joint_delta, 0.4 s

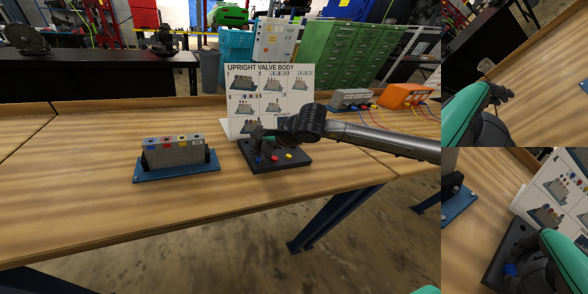R joints 106 79 -96 128 -120 66 -123, 493 -261 42, 0 -1 -100, 100 -1 0, 14, tips 15 33 124, 24 62 126, 6 61 125, -9 40 62, -21 40 56. L joints 116 70 -61 109 85 -99 36, 482 303 299, 0 0 -100, -100 0 0, 96, tips 15 12 123, 21 -106 124, 4 -106 125, -13 -107 122, -28 -104 102. Torso joints 181. Base. Head -15 28. Camera 178 -24 386, 74 -23 -63, -25 -97 5

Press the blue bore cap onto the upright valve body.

R509500511501516513494487t502518494i499489496m500492497r500500496l500501497 B500500500
